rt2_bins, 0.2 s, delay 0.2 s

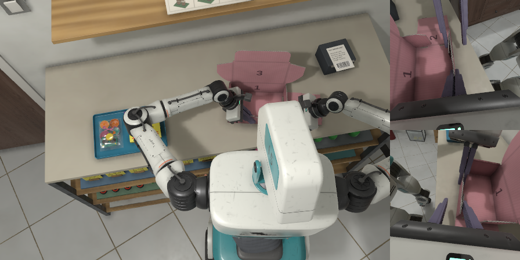R 393 -90 890, 3 66 -75, 100 -3 1, 46. L 413 10 878, -5 -51 -86, -100 5 2, 3. Base. Camera -185 131 2240, 38 7 -92, 2 -100 -7

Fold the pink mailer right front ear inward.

0 147 104 128 128 128 128 166 128 128 128 128 128 128 255 128 128 128
